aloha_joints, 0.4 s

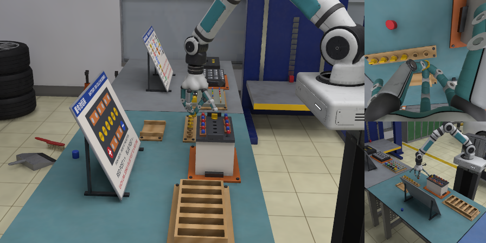R joints 41 43 100 0 37 -65, 472 -360 118, 0 0 -100, 92 39 0, 4, tips 0 -5 146, 112 -36 129, 7 11 146, -6 11 146, -110 -36 130. Torso joints 774. Base. Camera 587 1311 684, -4 -94 -34, -100 4 1
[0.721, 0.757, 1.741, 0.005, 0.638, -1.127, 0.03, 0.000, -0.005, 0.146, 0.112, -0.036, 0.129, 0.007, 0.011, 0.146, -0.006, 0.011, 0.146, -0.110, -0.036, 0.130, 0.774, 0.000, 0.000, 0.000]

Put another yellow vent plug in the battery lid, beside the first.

[0.639, 0.495, 1.976, 0.000, 0.672, -1.799, 0.00, 0.000, 0.011, 0.134, 0.113, -0.036, 0.129, 0.000, -0.001, 0.138, 0.001, -0.003, 0.137, -0.112, -0.037, 0.129, 0.774, 0.000, 0.000, 0.000]
